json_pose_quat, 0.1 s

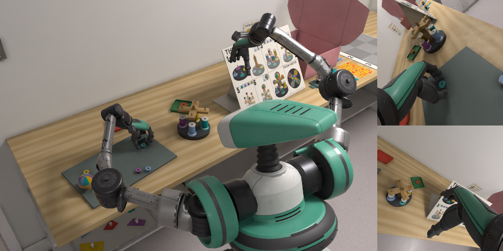R 573 -168 323, 0 0 -100, 100 0 0, 96, tips 15 -12 123, 21 106 124, 4 106 125, -13 107 122, -28 104 102. L 639 228 25, -1 1 -100, -24 97 1, 30, tips 15 -24 124, 24 -69 125, 6 -69 125, -10 -40 66, -21 -39 60. Base. Camera -442 521 960, 72 -33 -61, -42 -91 -1
{"right": {"position": [0.573, -0.168, 0.323], "rotation": [0.000, -0.707, -0.707, 0.000], "gripper": 0.096, "thumb": [0.015, -0.012, 0.123], "index": [0.021, 0.106, 0.124], "middle": [0.004, 0.106, 0.125], "ring": [-0.013, 0.107, 0.122], "little": [-0.028, 0.104, 0.102]}, "left": {"position": [0.639, 0.228, 0.025], "rotation": [0.002, 0.119, -0.993, -0.003], "gripper": 0.030, "thumb": [0.015, -0.024, 0.124], "index": [0.024, -0.069, 0.125], "middle": [0.006, -0.069, 0.125], "ring": [-0.010, -0.040, 0.066], "little": [-0.021, -0.039, 0.060]}, "base": [0.000, 0.000, 0.000]}

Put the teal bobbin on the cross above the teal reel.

{"left": {"gripper": 0.025, "thumb": [0.015, -0.028, 0.124], "index": [0.024, -0.065, 0.125], "middle": [0.006, -0.065, 0.125], "ring": [-0.010, -0.040, 0.067], "little": [-0.021, -0.039, 0.059]}}
